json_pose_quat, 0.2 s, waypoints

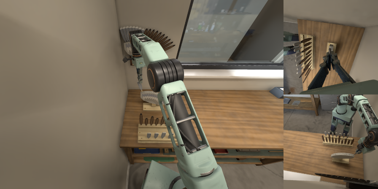R 511 409 313, -3 -10 -99, 69 72 -9, 2. Base. Head 24 45. Camera -6 168 736, 65 29 -71, 41 -91 0
{"arm": {"position": [0.511, 0.409, 0.313], "rotation": [0.005, 0.369, 0.928, -0.051], "gripper": 0.002}, "base": [0.000, 0.000, 0.000], "head": [0.417, 0.784]}

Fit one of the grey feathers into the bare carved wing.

{"arm": {"position": [0.512, 0.407, 0.308], "gripper": 0.000}}
